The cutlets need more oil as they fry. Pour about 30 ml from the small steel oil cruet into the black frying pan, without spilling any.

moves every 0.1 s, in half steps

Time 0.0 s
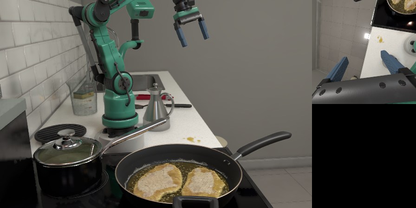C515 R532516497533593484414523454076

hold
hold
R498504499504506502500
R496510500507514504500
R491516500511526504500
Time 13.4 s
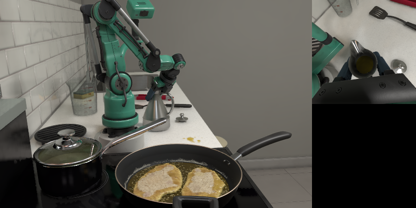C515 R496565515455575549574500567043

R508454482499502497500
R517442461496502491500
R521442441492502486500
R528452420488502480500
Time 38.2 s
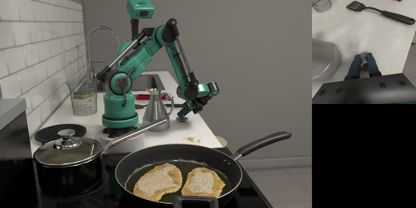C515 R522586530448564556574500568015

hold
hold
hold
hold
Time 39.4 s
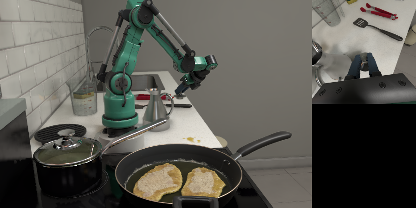C515 R519561527450564558576500565015

R442424464500514500500
R433442456502516501500
R434464459502516501500
R437478461500514500500
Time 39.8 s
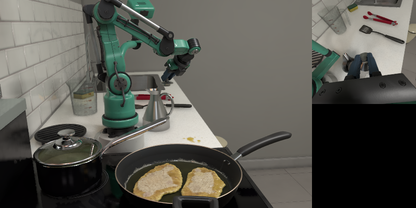C515 R506548519457564563582500557015

R451494469500512500500
R462508477499508502500
R477516487
R489520494500502500500
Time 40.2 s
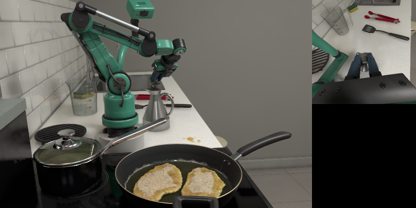C515 R498549514460564565586500551015

R498520499
R500516500
R500512500
hold
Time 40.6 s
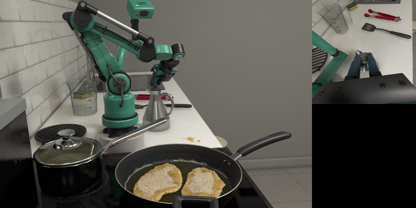C515 R497553514461564566586500551015

R503502499
hold
R500500500
hold
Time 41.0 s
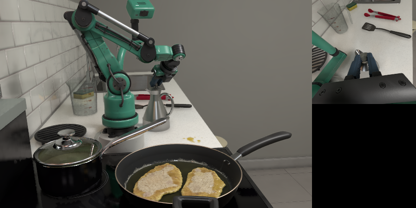C515 R498553514461564566586500551015

hold
hold
R500500500500500500540
R500500500500500500540
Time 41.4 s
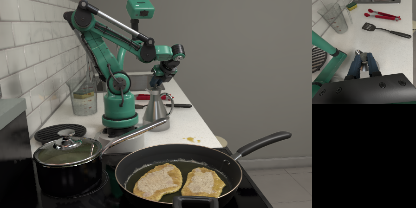C515 R498553514461564566586500551015

R500500500500500500540
R500500500500500500540
R500500500500500500527
hold
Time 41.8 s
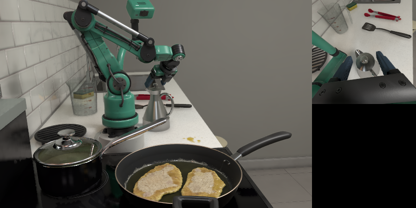C515 R498553514461564566586500551056

hold
hold
hold
hold
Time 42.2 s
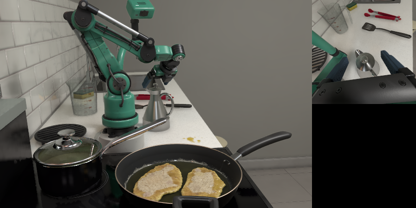C515 R498553514461564566586500551076

R501498498
R504490493
R509478484
R515458476
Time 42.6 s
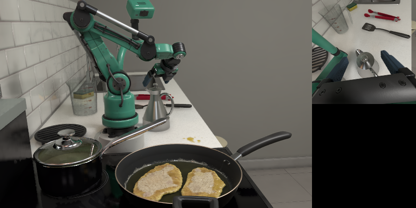C515 R499551512461564566586500551076

R517444473
R515436472
R513440477
R508458486
